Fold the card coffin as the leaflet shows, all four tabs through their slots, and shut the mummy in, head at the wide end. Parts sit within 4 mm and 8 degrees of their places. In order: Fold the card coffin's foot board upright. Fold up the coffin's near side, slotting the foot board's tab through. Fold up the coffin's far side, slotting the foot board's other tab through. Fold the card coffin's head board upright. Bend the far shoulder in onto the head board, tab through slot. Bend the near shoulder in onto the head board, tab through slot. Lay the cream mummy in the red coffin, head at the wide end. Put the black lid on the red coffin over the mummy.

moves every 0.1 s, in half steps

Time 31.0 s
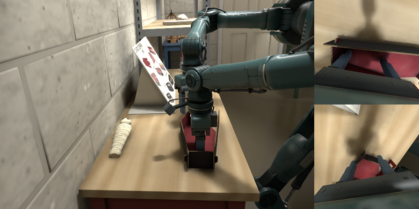C521 R527588455499600501589500546063e551517523 L526601406500600501510499599085e571529350

R582484458e494484483
R586518458 Le500508504
R572538463
R536552478
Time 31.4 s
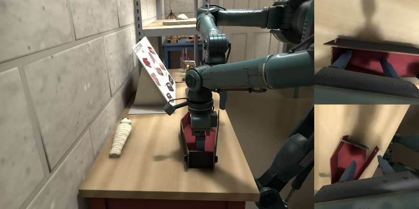C521 R544589446499600500589501546063e549515518 L526601406500600501510499600085e571528351

R499556494
R476536501
R466514504
R464504504
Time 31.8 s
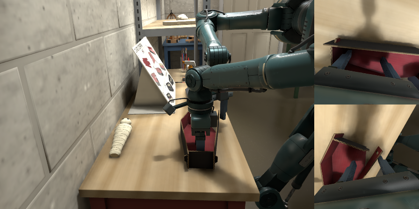C521 R542596445499600501589500546063e548520516 L525601406500600501510499600085e571528351

R464502504
R466502502
R470500502
R474500503
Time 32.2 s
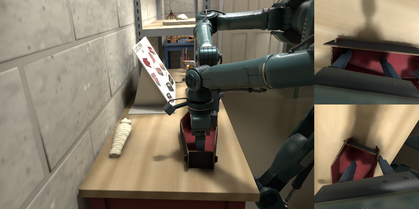C521 R536596446499600500589500546063e548520516 L525601406500600501509499600085e571528351

R478502503
R484502502
hold
hold
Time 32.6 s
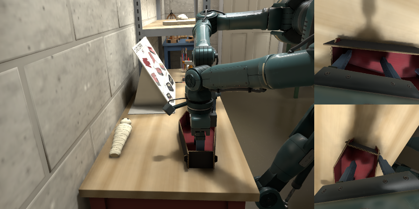C521 R534596447500600501589500545064e548520516 L525601406499600501508499600085e571528351

hold
R504476500500496502511 L504502500
R508450499 L504474500
R482432500500508500500 L502440500
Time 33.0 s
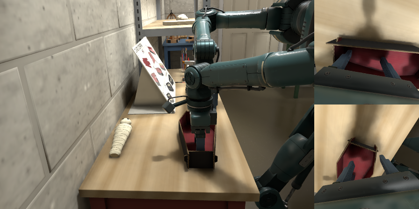C521 R534589446499600501589500546075e548517517 L525598406500600501508499600085e571527350

R444432501500522500500 L502418498
R407452501500534500500 L507418491
R388478505500542498500 L514426482
R382498520500546500500 L526438467
